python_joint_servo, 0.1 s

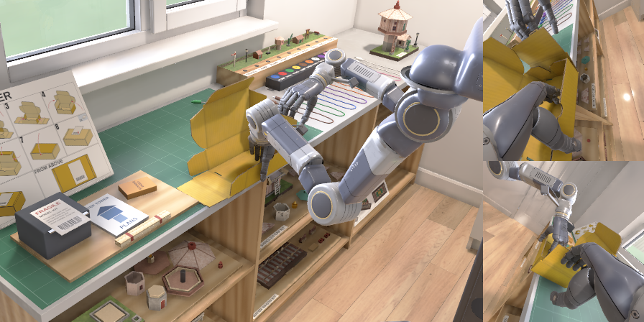R joints 22 44 -18 57 74 -94 -83, 557 -129 857, 5 41 -91, 11 91 41, 57, tips 15 11 124, 21 83 125, 4 83 125, -13 84 121, -28 86 109. L joints 8 32 -25 75 35 -77 -42, 535 50 779, -1 5 -100, -51 86 5, 87, tips 16 5 124, 21 -103 125, 4 -91 125, -13 -104 122, -28 -102 103. Torso joints 547. Base. Camera -199 1167 1572, 51 -70 -50, -78 -62 6
right.servo_j([0.381, 0.760, -0.318, 0.986, 1.289, -1.637, -1.444])
right.gripper.move(0.057)
right.move_thumb(0.015, 0.011, 0.124)
right.move_index(0.021, 0.083, 0.125)
right.move_middle(0.004, 0.083, 0.125)
right.move_ring(-0.013, 0.084, 0.121)
right.move_little(-0.028, 0.086, 0.109)
left.servo_j([0.132, 0.554, -0.444, 1.304, 0.618, -1.346, -0.734])
left.gripper.move(0.087)
left.move_thumb(0.016, 0.005, 0.124)
left.move_index(0.021, -0.103, 0.125)
left.move_middle(0.004, -0.091, 0.125)
left.move_ring(-0.013, -0.104, 0.122)
left.move_little(-0.028, -0.102, 0.103)
torso.move(0.547)
base.move(0.000, 0.000, 0.000)

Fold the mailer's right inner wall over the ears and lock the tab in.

right.servo_j([0.378, 0.766, -0.318, 0.977, 1.289, -1.635, -1.445])
right.gripper.move(0.058)
right.move_middle(0.004, 0.085, 0.126)
right.move_little(-0.027, 0.086, 0.109)
left.servo_j([0.122, 0.566, -0.454, 1.255, 0.601, -1.360, -0.728])
left.gripper.move(0.091)
left.move_thumb(0.015, 0.005, 0.125)
left.move_index(0.021, -0.104, 0.125)
left.move_middle(0.004, -0.099, 0.129)
left.move_ring(-0.012, -0.104, 0.122)
torso.move(0.546)
